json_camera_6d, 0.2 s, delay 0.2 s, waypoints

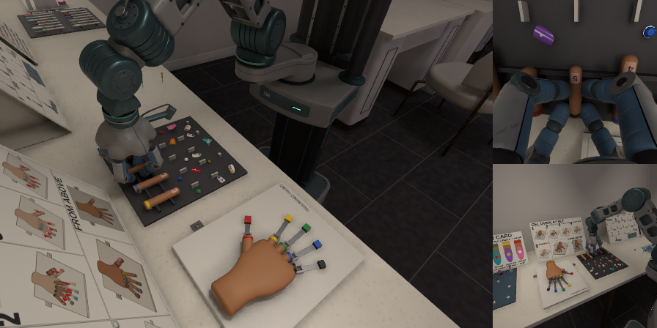R -258 11 639, -18 60 78, -13 77 -63, 22, tips 0 -20 156, 21 0 157, 0 21 157, -20 0 157. Base. Camera 510, 9 -71 -70
{"arm": {"position": [-0.258, 0.011, 0.639], "rotation": [0.976, 0.211, 0.060, -0.128, 0.768, -0.628], "gripper": 0.022, "thumb": [0.000, -0.020, 0.156], "index": [0.021, 0.000, 0.157], "middle": [0.000, 0.021, 0.157], "ring": [-0.020, 0.000, 0.157]}, "base": [0.000, 0.000, 0.000]}

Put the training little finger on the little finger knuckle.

{"arm": {"position": [-0.255, 0.002, 0.629], "rotation": [0.975, 0.217, 0.053, -0.136, 0.766, -0.629], "gripper": 0.007, "thumb": [0.000, -0.010, 0.152], "index": [0.005, 0.000, 0.148], "middle": [0.000, 0.002, 0.148], "ring": [-0.002, 0.000, 0.148]}, "base": [0.001, 0.000, 0.001]}
